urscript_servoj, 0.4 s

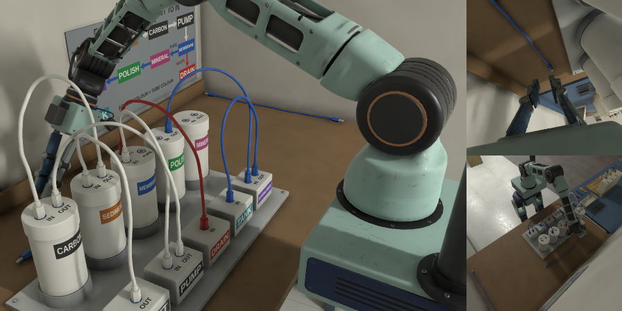R joints 2 61 -6 68 -131 -58 -114, 679 93 112, 10 56 -82, -98 20 1, 26. Torso joints 432. Base. Camera -51 606 626, 43 -77 -48, -87 -49 1
servoj([0.0433, 1.0701, -0.1085, 1.1939, -2.2806, -1.0200, -1.9872])
rq_move(206)
set_torso([0.432])
set_base([0.000, 0.000, 0.0000])

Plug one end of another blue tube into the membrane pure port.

servoj([0.1224, 1.3446, 0.0461, 0.9392, -2.2201, -1.2036, -2.1956])
